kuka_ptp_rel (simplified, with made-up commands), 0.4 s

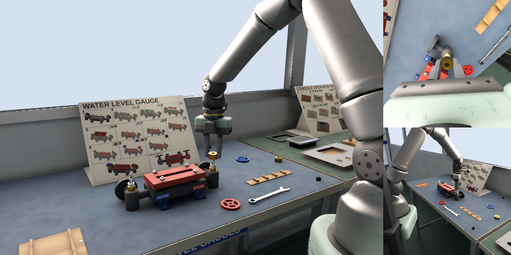R joints 63 28 17 107 -11 46 -117, 356 -377 965, 0 0 -100, -97 24 0, 29. Torso joints 545. Camera 321 472 1262, 12 -96 -24, -99 -12 0

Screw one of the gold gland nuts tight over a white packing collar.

PTP_REL {A1 -0.48, A2 1.98, A3 -0.63, A4 0.74, A5 -0.82, A6 -2.68, A7 0.61}
GRIP(0.0)
